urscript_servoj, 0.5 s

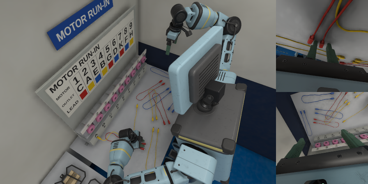R joints 9 134 44 98 137 -102 36, 382 -318 1292, 0 0 -100, 0 100 0, 110. L joints 99 47 -106 114 -78 68 89, 317 162 820, -44 -24 -87, 48 -88 0, 27. Torso joints 442. Base. Camera 191 444 1910, 28 -49 -83, -87 -48 -1
servoj([0.1560, 2.3413, 0.7618, 1.7120, 2.3910, -1.7865, 0.6323]) # right
rq_move(0) # right
servoj([1.7251, 0.8178, -1.8509, 1.9889, -1.3631, 1.1898, 1.5565]) # left
rq_move(193) # left
set_torso([0.442])
set_base([0.000, 0.000, 0.0000])

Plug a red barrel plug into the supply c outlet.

servoj([1.7169, 0.8143, -1.8534, 1.9806, -1.3692, 1.1852, 1.5510]) # left
rq_move(255) # left
